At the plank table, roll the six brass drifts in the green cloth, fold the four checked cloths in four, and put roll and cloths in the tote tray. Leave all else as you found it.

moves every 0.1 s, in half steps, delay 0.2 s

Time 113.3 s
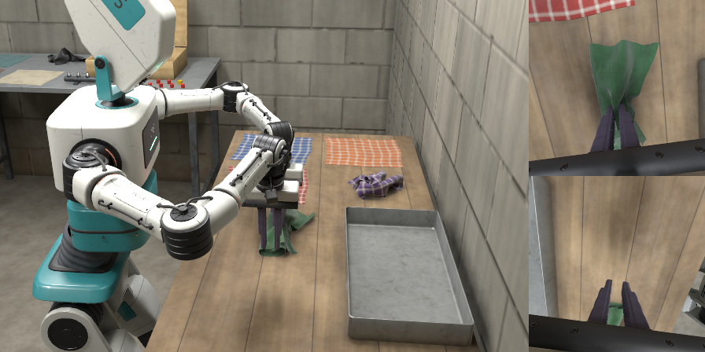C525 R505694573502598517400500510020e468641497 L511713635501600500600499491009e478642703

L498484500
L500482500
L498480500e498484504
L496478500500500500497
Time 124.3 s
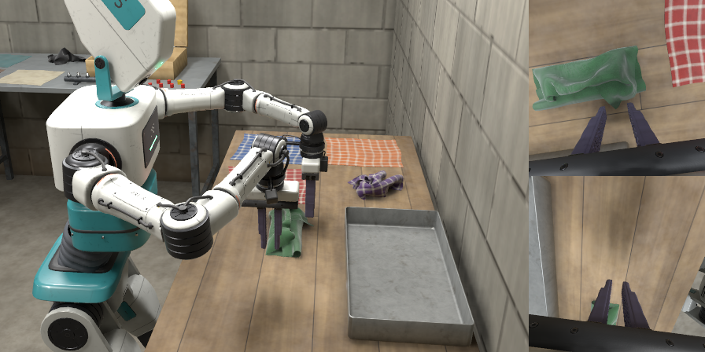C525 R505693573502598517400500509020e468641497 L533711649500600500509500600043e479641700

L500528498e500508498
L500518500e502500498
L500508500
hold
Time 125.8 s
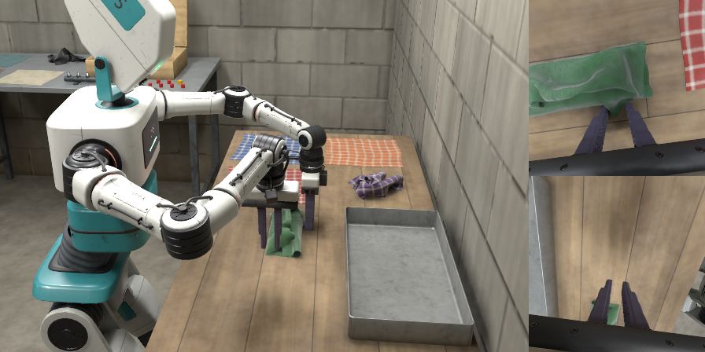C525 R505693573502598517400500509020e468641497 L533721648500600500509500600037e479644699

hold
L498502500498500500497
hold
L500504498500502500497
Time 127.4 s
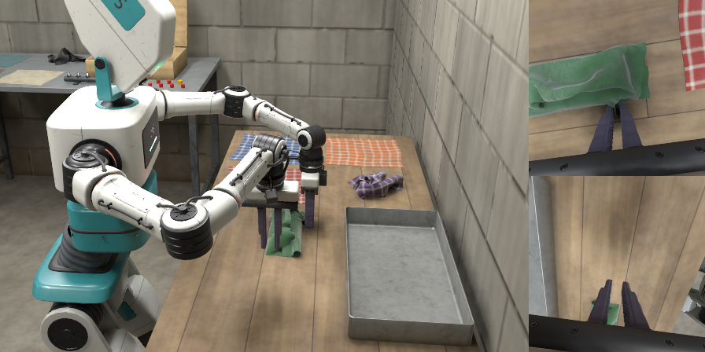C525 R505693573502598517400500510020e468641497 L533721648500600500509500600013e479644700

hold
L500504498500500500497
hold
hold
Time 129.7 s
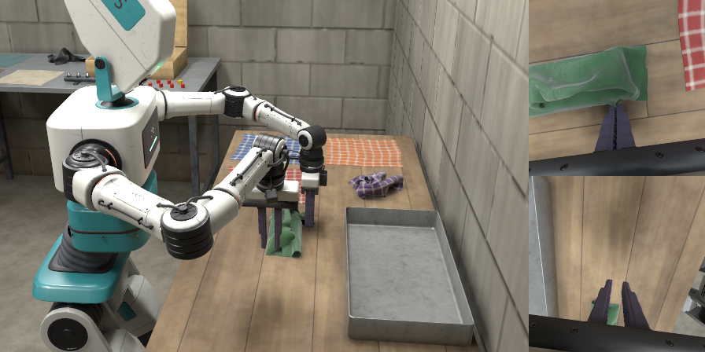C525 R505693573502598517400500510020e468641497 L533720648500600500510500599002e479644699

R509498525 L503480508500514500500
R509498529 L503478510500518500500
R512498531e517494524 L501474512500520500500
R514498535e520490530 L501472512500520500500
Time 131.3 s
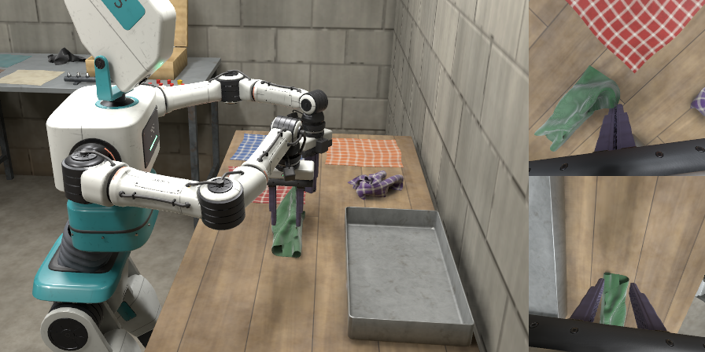C525 R515692599501599517400500510050e482639521 L534699662500600500567500575002e475635708

R506500515 L500488514500514500500
R506500513 L501490512500512500500
R503500508 L501494508
L500498502502502500500
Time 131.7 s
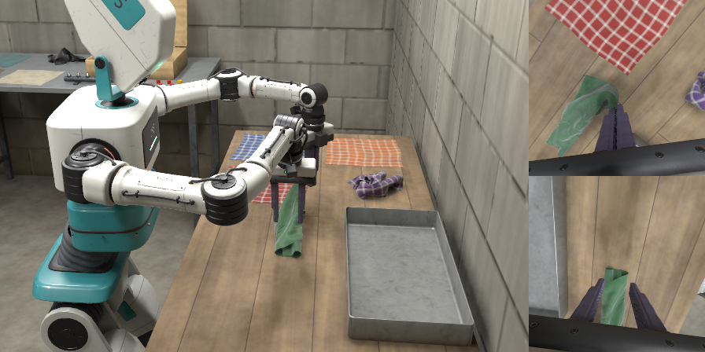C525 R517692603501599517400500509050e483639525 L534696666500600500575500566002e474634710

hold
hold
hold
L496494500e498490502
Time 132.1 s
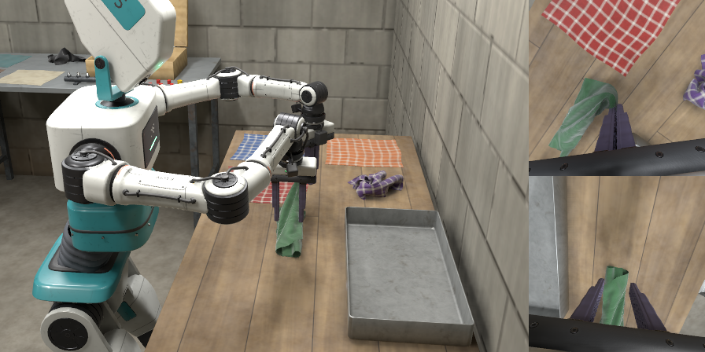C525 R517692604502598517400500509050e483639526 L534695666500600500577500564002e474634710

L490486499
L486480498
L484480498
L482476498
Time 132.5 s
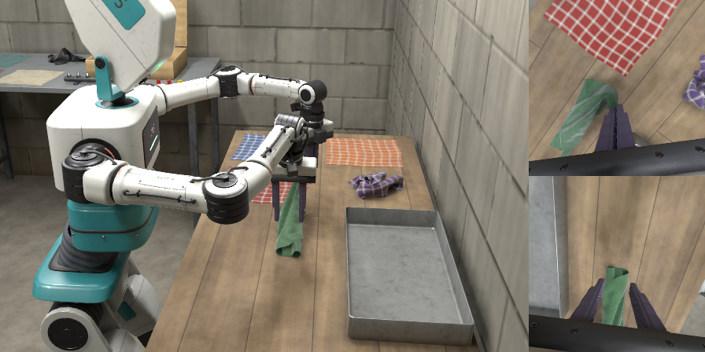C525 R517692604502598517400500509050e483639526 L534694666500600501577500564002e473632711

L479472496
L475470495
L473470495
L469472496498504500500
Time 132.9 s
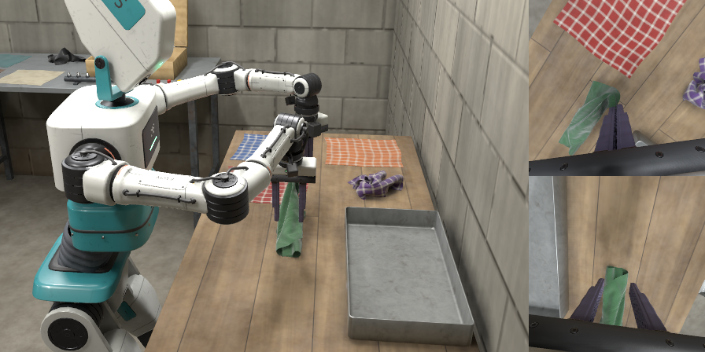C525 R517692604502598517400500509050e483639526 L529689666500600501577499564002e472630713

L465476496498508502500
L465480496500514502500
L465482494500516500500
L465486496500516500500
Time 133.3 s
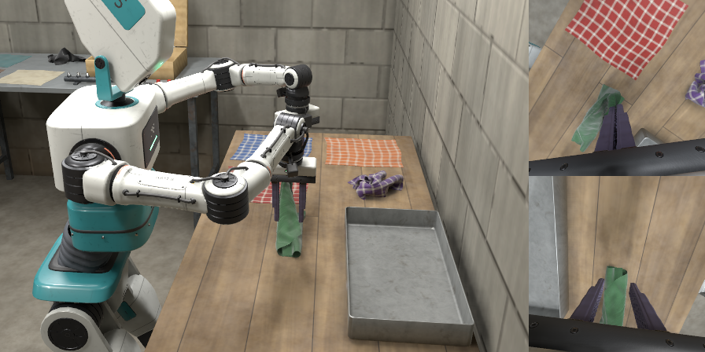C525 R517692604502598517400500509050e483639526 L523682665500600500579500562002e469629716

L468490498500514502500
L471492497500512502500e489488509
L473492497500512500500e489488509
L475492497500512500500e491498509
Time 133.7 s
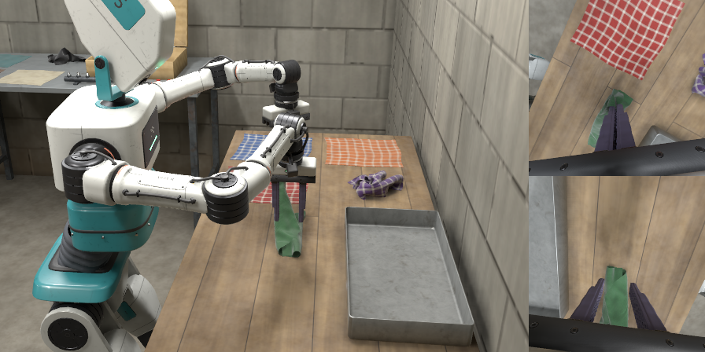C525 R517692604502598517400500509050e483639526 L515679664500600500585500552002e466628719

L477492497500510502500
L480494498500508502500
L482494498500506500500
L488496499500504500500
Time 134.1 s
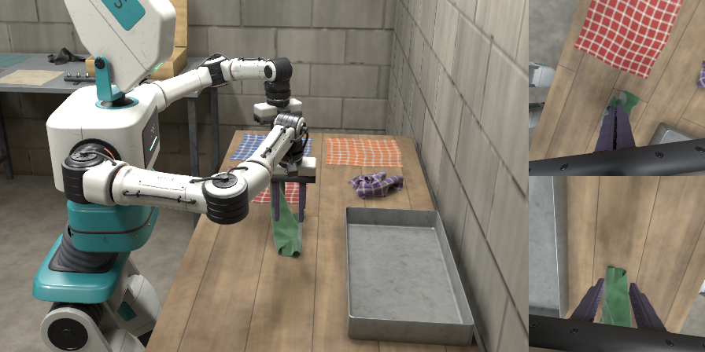C525 R517692604502598517400500510050e483639526 L510678663500600500590500545002e464627721

hold
hold
hold
R501502506502496500486 L500500500502500500500
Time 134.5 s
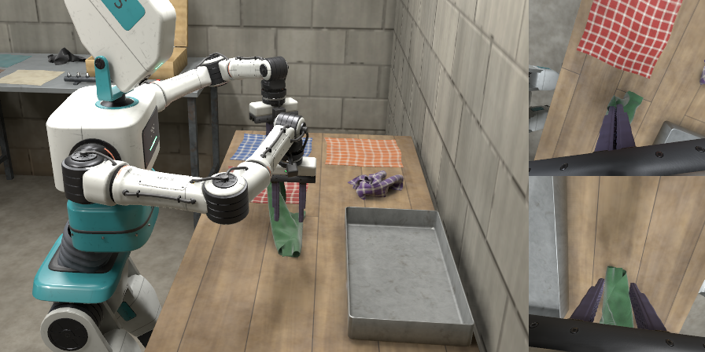C525 R517692604502598517400500510050e483639526 L507677663500600499591500542002e463626722

R504502514502490500500
R504504518504488500500
R504504520504488502500
R505504524504486502500
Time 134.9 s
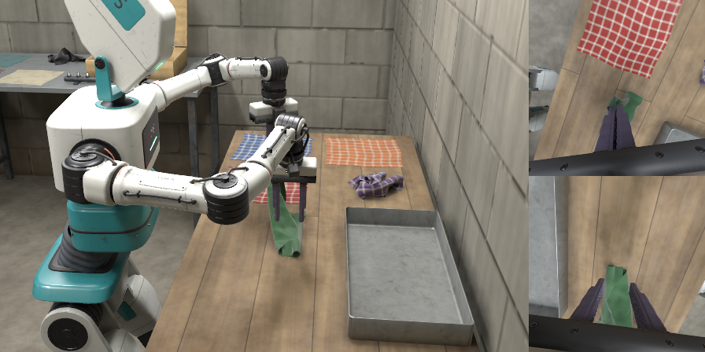C525 R517693605501598518400500506050e484639527 L507677663500600500591500542002e463626721

R505504528506482499500
R506506532508480499500
R506506536508478501500
R509508539508476501500e506500534
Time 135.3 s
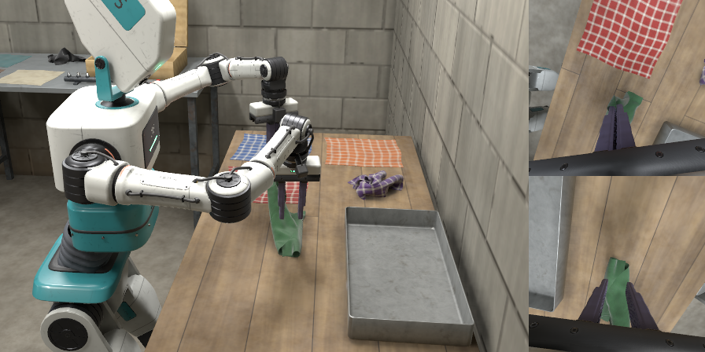C525 R518693611498598522400499494036e485641531 L507677663500600500591500542002e464626721

R509508541508476501500
R509508539508476501500
R506512538508476501500
R506516538506478499500
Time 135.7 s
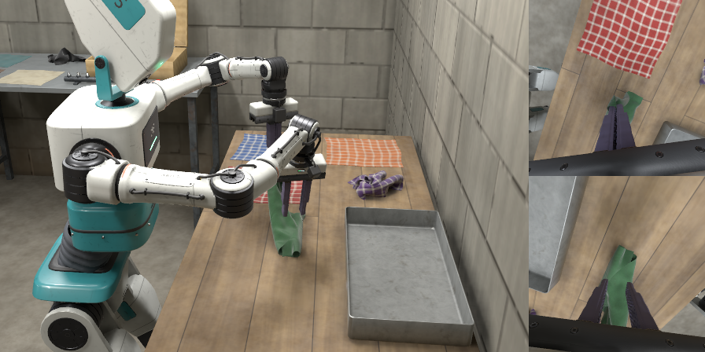C525 R520695618493596526402499479036e486642538 L507677663500600500591500542002e464626721

R502518536504482500500
R500520534504484500500
R502522532502484500500
R501524528502486500500
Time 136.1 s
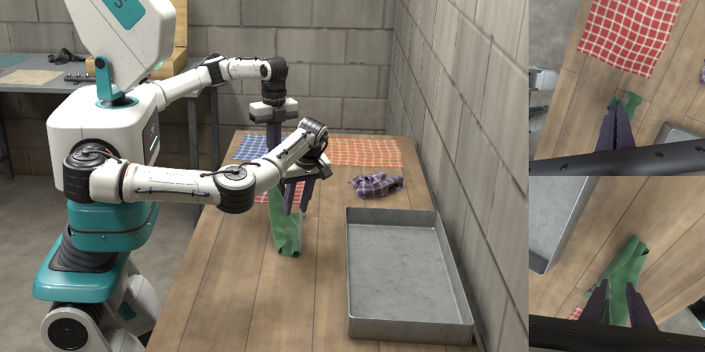C525 R521698627487595529408500460036e486644547 L507677663500600500591500542002e464626721

R499524522502490500500
R498524514
R497522510
R497522508500500500500
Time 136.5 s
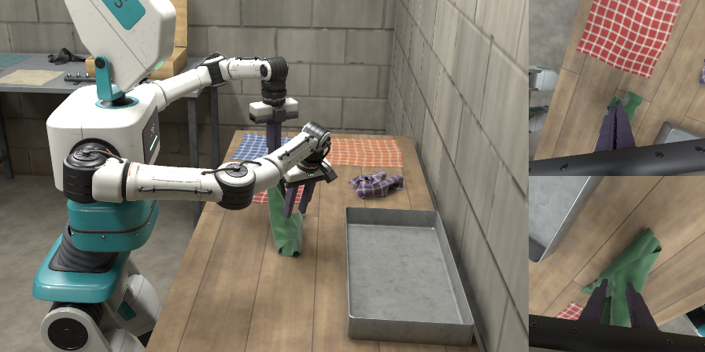C525 R521703633483594529413500451036e485646555 L507677663500600500591500542002e463626721

R497520506
R497518506
R497516506
R496514504
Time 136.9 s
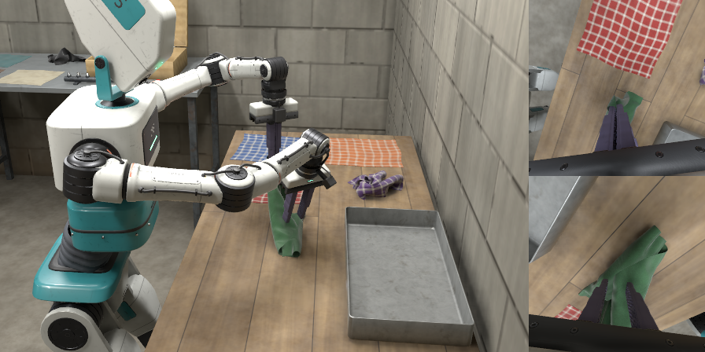C525 R521708635483594529413500450036e485649557 L507677663500600500591500542002e463626721

R498512504
hold
hold
hold
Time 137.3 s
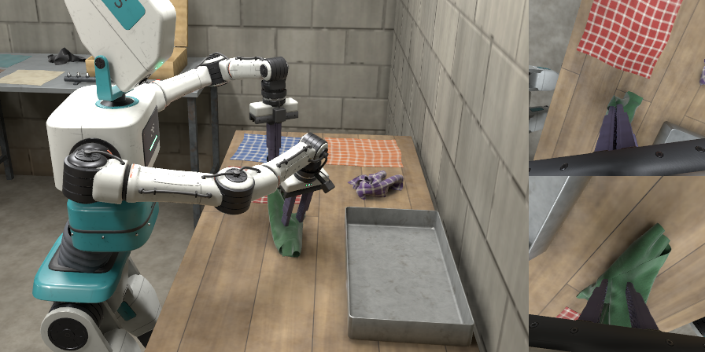C525 R520711637483594529413500450036e485650558 L507677663500600500591500542002e463626721

R500500498500500500497
R500500500500500500496
R500500500
hold
hold
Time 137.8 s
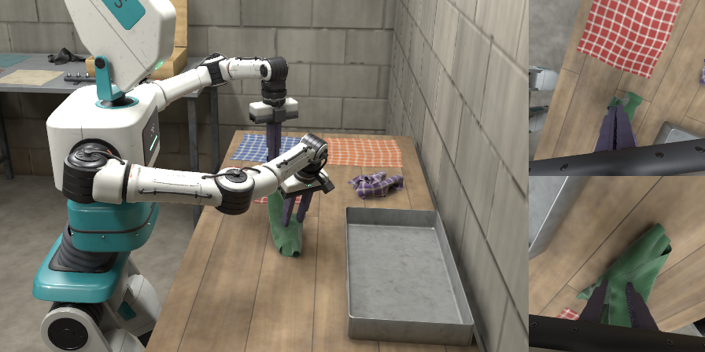C525 R520712637483594529413500450036e485650558 L507677663500600500591500542002e463626721

R500500500500500500497
hold
R500500500500500500497
hold
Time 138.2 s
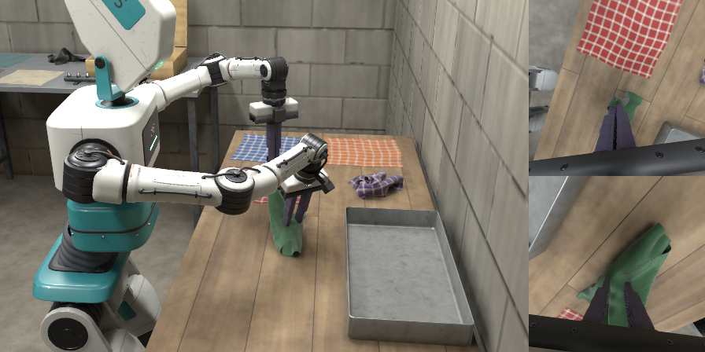C525 R520712637483594529413500450029e485651558 L507677663500600500591500542002e463626721

R500500500500500500497
hold
R500500500500500500497
hold
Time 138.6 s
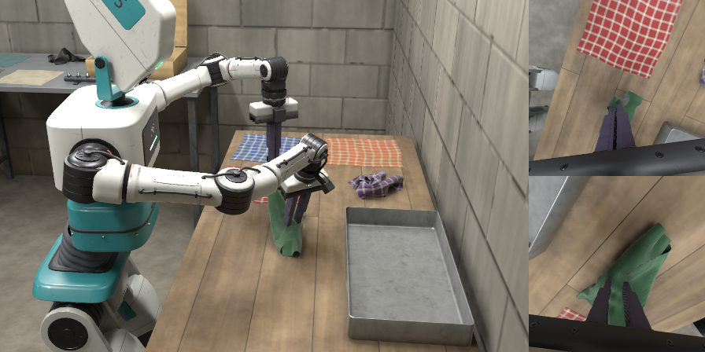C525 R520712637483594529413500450023e485651558 L507677663500600500591500542002e463626721

R500500500500500500497
hold
R498500500500500500497
hold
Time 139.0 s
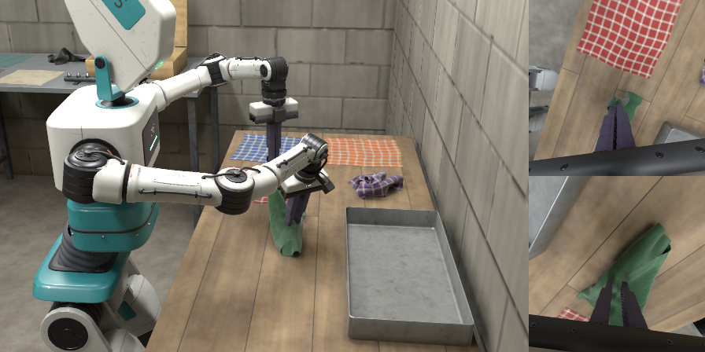C525 R520712637483594529413500450017e485651558 L507677663500600500591500542002e463626721

R500500500500500500497
hold
R500500500500500500497
hold
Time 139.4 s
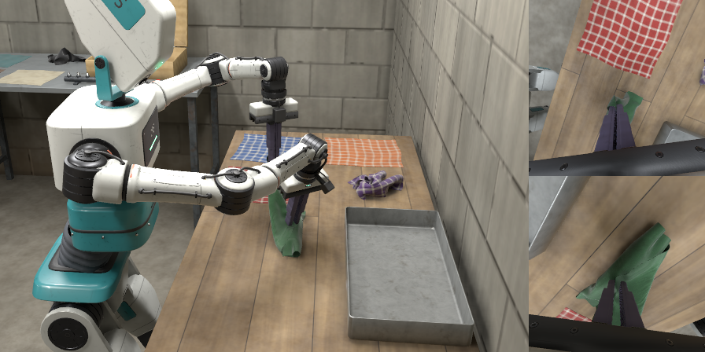C525 R520712637483594529413500450011e485651558 L507677663500600500591500542002e463626721

R500500500500500500497
hold
hold
hold
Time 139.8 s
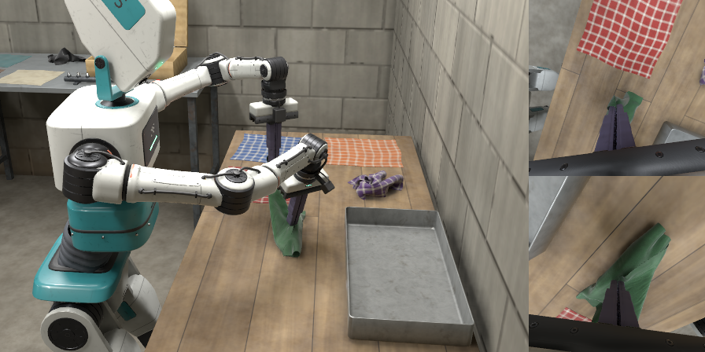C525 R520712637483594530413500450002e485651558 L507677663500600500591500542002e463626721

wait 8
R500494496500502500500
R499488492498506500500
R499484490498506498500
R497484490498504498500
R497484490498506498500
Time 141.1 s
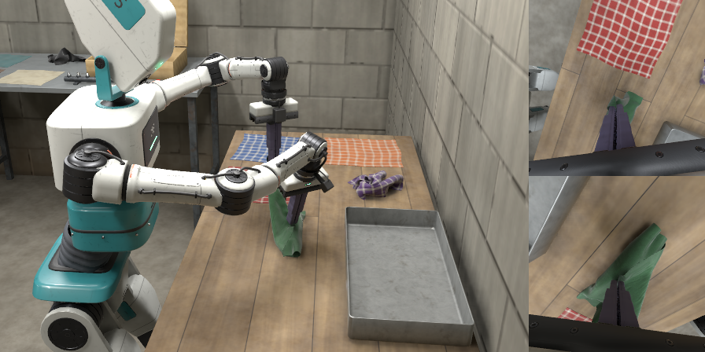C525 R520710636484594529412500453002e485650557 L507677663500600500591500542002e463626721

R497484490498506500500e502486482
R499484490498504500500
R499486490498506500500
R497486490498506500500
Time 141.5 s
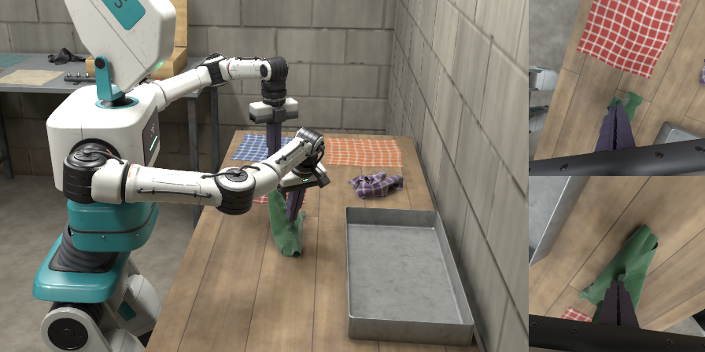C525 R519707633486595528410500456002e485648553 L507677663500600500591500542002e463626722

R499486490498504498500
R499486490498504498500
R497488492498504500500
R498492496
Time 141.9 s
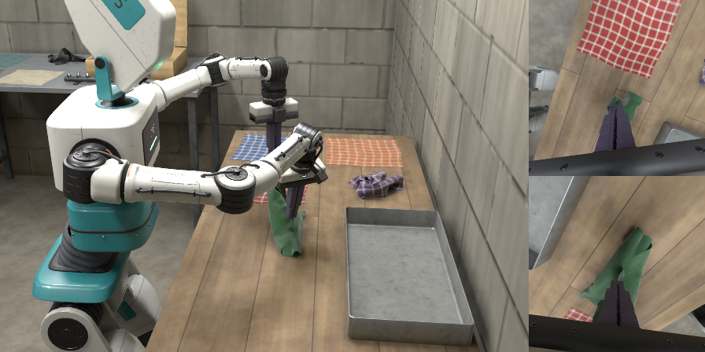C525 R519704631488595527409500460002e486646550 L507677663500600500591500542002e463626722

R500498498500502500500
hold
hold
hold
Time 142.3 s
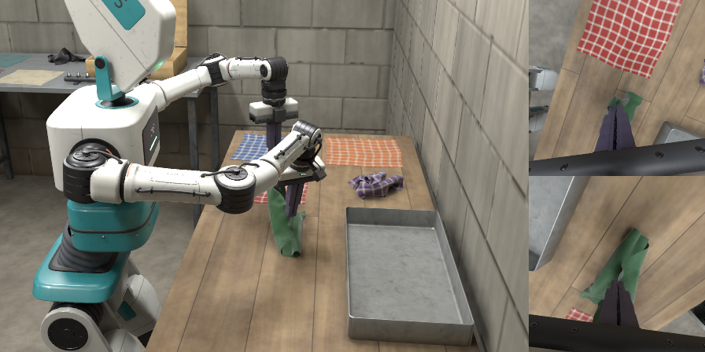C525 R519702630489596527408500462002e486645549 L507677663500600500591500542002e463626721

R497494494498502500500 L502498502500502500500
R495486489498506498500 L502498502500504500500
R494480485498508498500 L502498502500504500500
R494478483496508500500 L504498502500504500500
R494476481496510500500 L506498501502506500500
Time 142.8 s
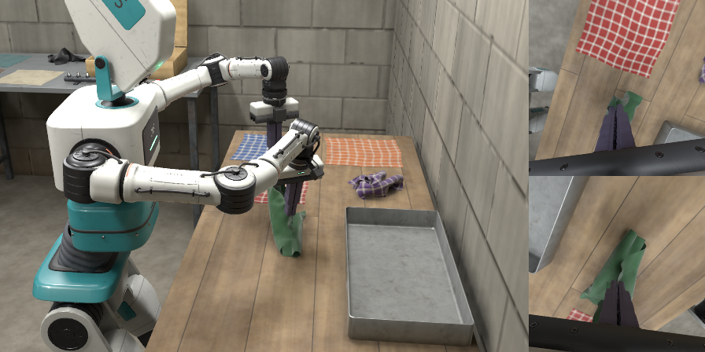C525 R518700629490596526407500464002e486645547 L508677663500600500592500540002e463626721

R491472477496510498500 L506498501502508500500
R489468473496512498500 L506496501500508500500
R489464473494514501500 L506496501500508500500
R489464471494514501500 L506498501500508500500
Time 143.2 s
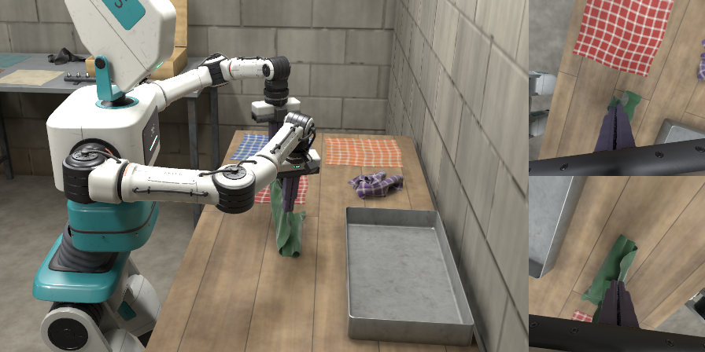C525 R516695624493597524404500471002e486642543 L509677663500600500593500536002e464626721

R489464471494514499500 L508498503500508500500
R491464471494516499500e497472476 L510498503500508500500e502500498
R495464470494516499500 L514498502502508500500e505496493
R503468471494514499500 L522498501502510500500
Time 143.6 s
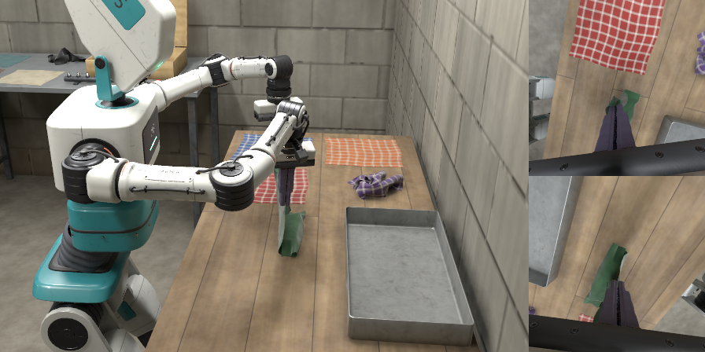C525 R514688618496598521402500481002e486638537 L510676663500600500595500531002e464626720

R511472475492514501500 L530500501500510500500
R522480479492512501500 L538502500500508500500
R528488485492508501500 L544502499500508498500
R533496488494508501500 L546506499502508498500
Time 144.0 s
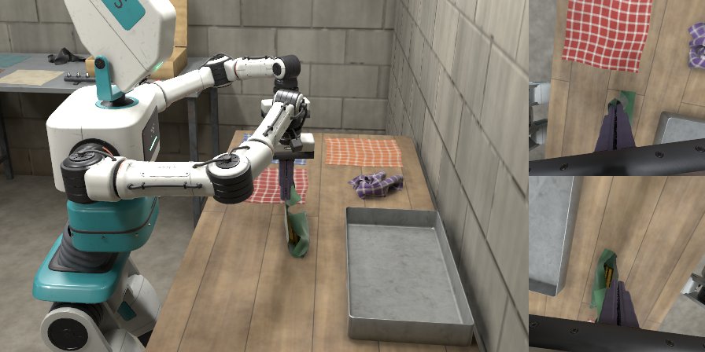C525 R515680612499599516400500494002e485632535 L516676664499600500597501523002e467626718

R535502490494508499500 L546510499502506498500
R537508492494506499500 L546512499502504500500
R538512494496504498500 L544516499502504500500
R540516493498504498500 L542520499
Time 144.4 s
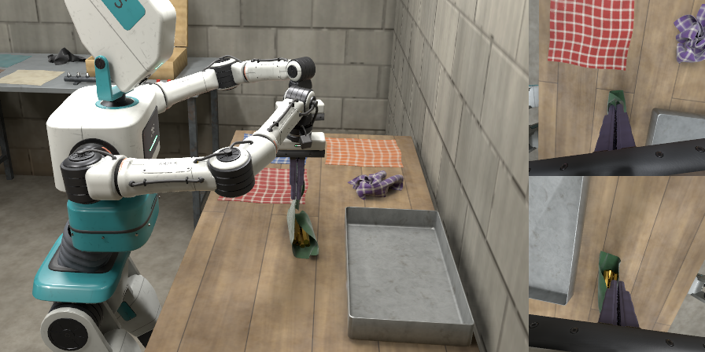C525 R522680610499599512400499500002e486630538 L526678663500600500598500518002e471627712

R538520494498504498500 L540522499
R536522494498504500500 L536524502
R532522494 L530524503
R530522495498502498500 L526520501
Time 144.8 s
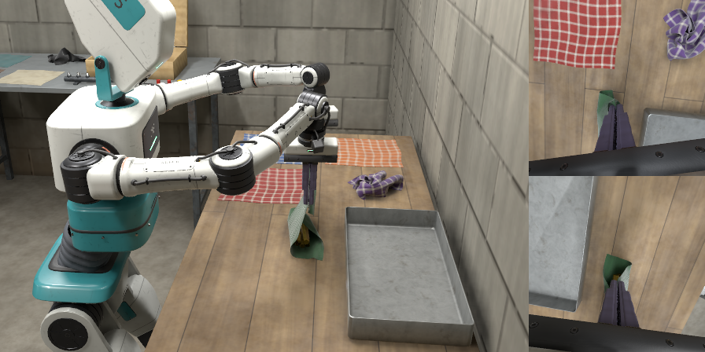C525 R530683609500599511400500503002e486631542 L535682662499600500599501517002e476628706

R527520493 L524518501
R524518495500502498500 L522518501
R522516495 L520516502
R519514494498502500500 L518514502
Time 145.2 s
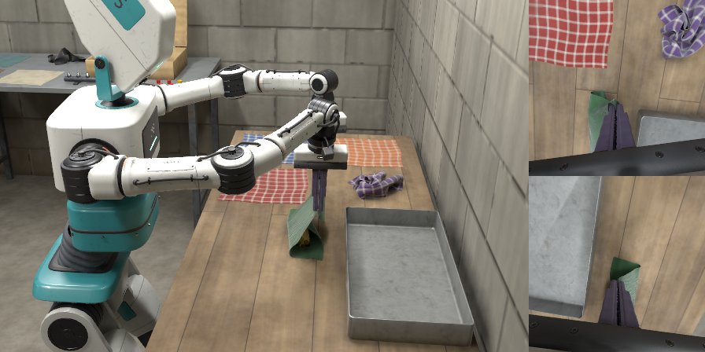C525 R536687608500599511400500504002e486633546 L541686662499600500599501517002e478630701

R515512494 L516512502
R510508497
L502502504
hold
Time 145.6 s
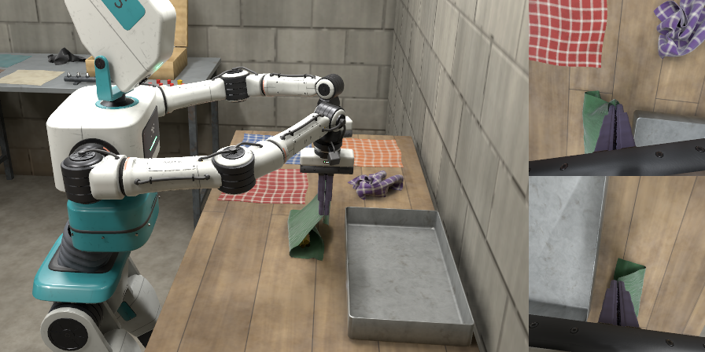C525 R539690608500599511400499505002e486634549 L545689661499600500599501517002e480631698

R502502496
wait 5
L498498504
R494498497 L490498503e491490513
R484496500 L482496504e490492519
R476494501 L476494503e487498524
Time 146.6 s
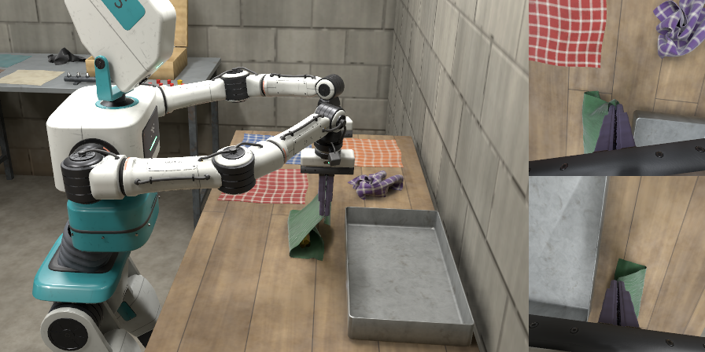C525 R540690608500599511400499505002e486634549 L545689661500600500599500517002e480631698

R472494503e499492478 L470494501500500500500e487500526
R466492504 L464490502e485498530
R460490505 L458490503e480498535
R452492506500500500500 L450492502e480500535
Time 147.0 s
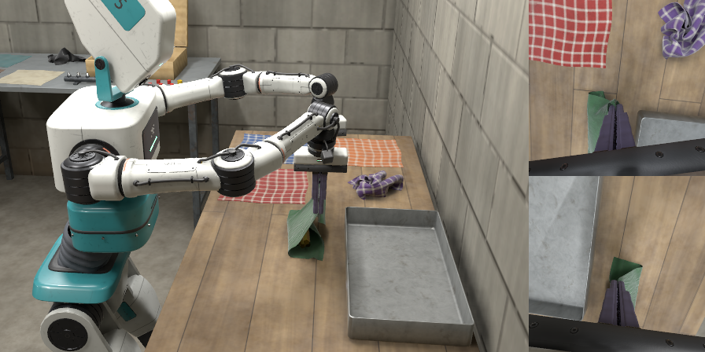C525 R535689609500599511400500506002e486633545 L540688661500600500599500517002e478630702

R451492508 L448492502e478498535
R449494508 L446494502e476498535
R447498508 L446498504498500500500e474504537
R448500506498500502500 L446502504496500500500e474504535
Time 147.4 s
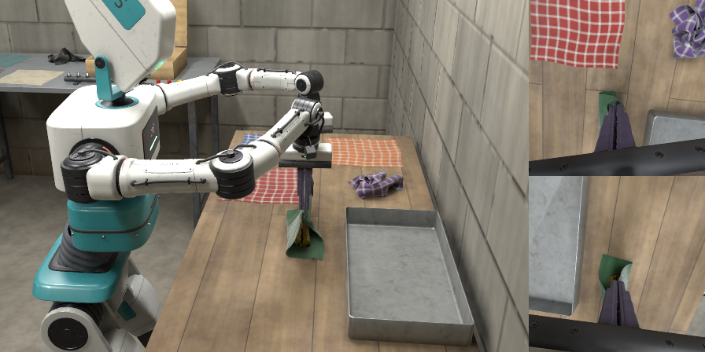C525 R525687610501599511400500506002e486632540 L530686662501600500599499517002e473630710

R448504506 L448506504494500501500e468504538
R449508508496500500500 L448508506494500501500
R450508506 L448508506494500501500
R450508506 L450510506496500500500
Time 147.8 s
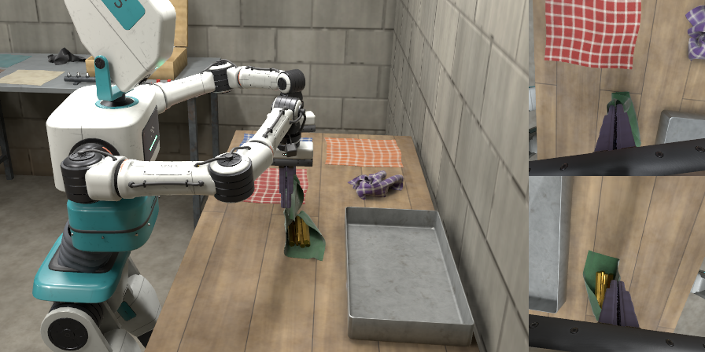C525 R514687612501600510400500506002e486633537 L518686663501600498599499517002e467631719

R450512506498500502500 L450512506496500500500
R452514506 L452516506494500501500
R452518506 L452518506494500501500
R452522506496500500500 L452520506496502500500
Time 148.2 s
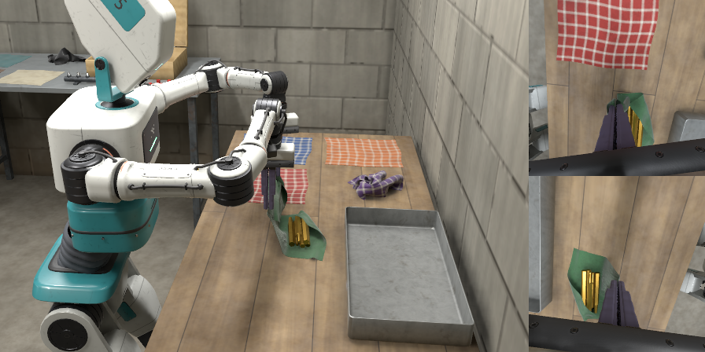C525 R503689613501600508400500506002e485634536 L507688664502600494599499517002e459633726

R454524505e501500510 L454524505496502500500
R457526507 L457528507494500501500
R459528507498500502500 L459528507494500501500
R458530505 L458530505494500499500e458504523
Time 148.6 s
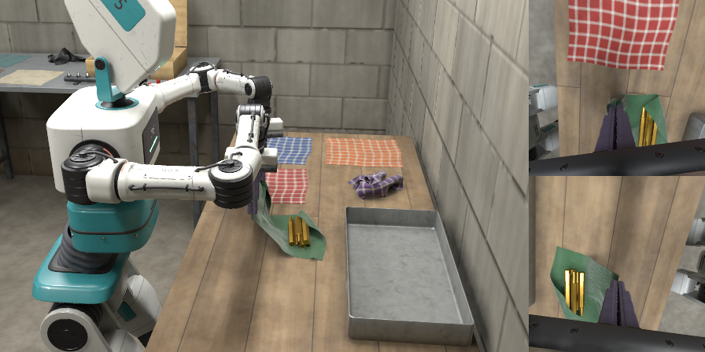C525 R492694615501600506400500506002e486636537 L497693665502599490599499516002e452636732

R458530505498500500500 L460532505
R458532505498500500500 L460532507496500500500
R460532505 L462532506494500501500
R466532504496500502500 L468532504
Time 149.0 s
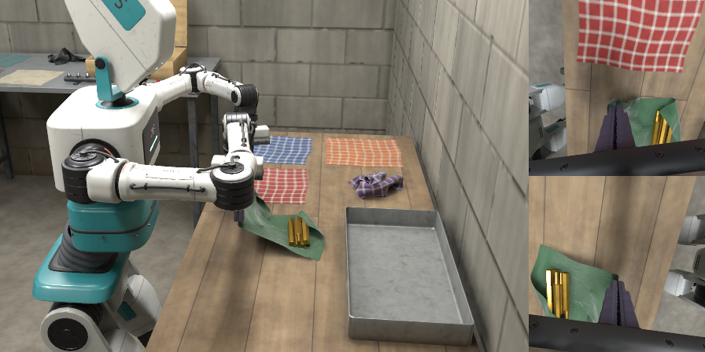C525 R483700616501600505400500506002e486638538 L488700667503599486599499517002e443638738

R470530501 L472530503
R476528503496500500500 L476528503
R478526501 L480526502
R480524500 L484524502
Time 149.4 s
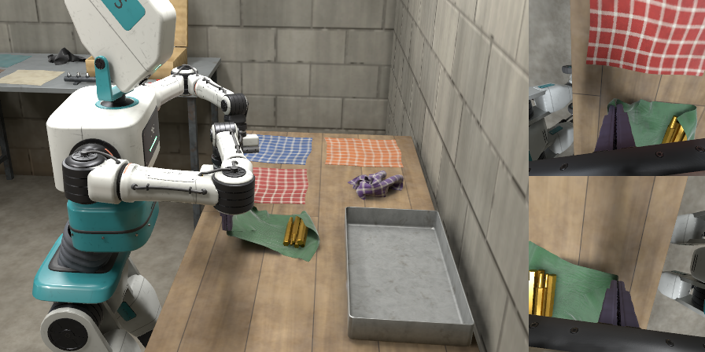C525 R476707617500600503400500506002e486642541 L480707668503599483599500517002e435640741

R484520500498500502500 L486522502
R488518499496500502500 L486518502
R490516501 L490514501
R492508501 L494508501
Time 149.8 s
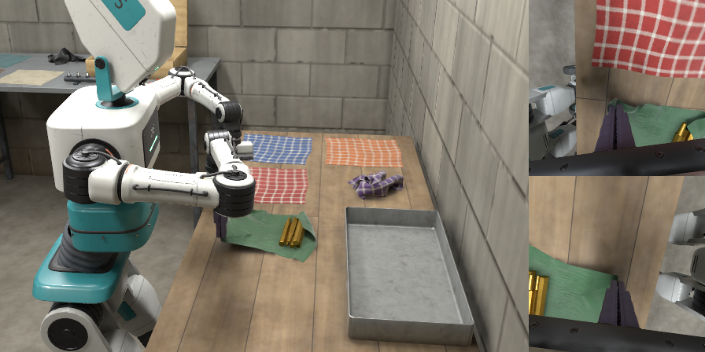C525 R472713618500600501400500506002e486645543 L476713668503599483599500517002e433641741

R496502498
hold
hold
R502492498 L502494500
